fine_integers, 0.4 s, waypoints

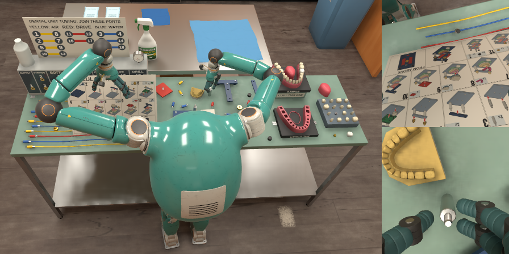R 477 -181 60, 0 0 -100, 74 -67 0, 23, tips 0 -21 145, 12 20 147, -12 19 146. L 290 328 306, -1 0 -100, 35 94 0, 126, tips 0 75 145, 12 -74 147, -12 -74 147. Base. Camera -715 210 1387, 57 -15 -81, -17 -98 6
47749,-18069,5997,28702,12753,51,2268,0,-2053,14512,1152,1953,14680,-1151,1897,14631,29029,32761,30585,-5531,-30846,5,12610,0,7514,14545,1151,-7402,14656,-1151,-7403,14656,0,0,0

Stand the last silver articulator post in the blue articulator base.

47761,-18071,3270,28710,12747,72,2283,0,-2058,14507,1151,1917,14715,-1151,1863,14643,29030,32762,30588,-5528,-30847,7,12610,0,7514,14545,1151,-7402,14656,-1152,-7403,14656,-1,-3,0
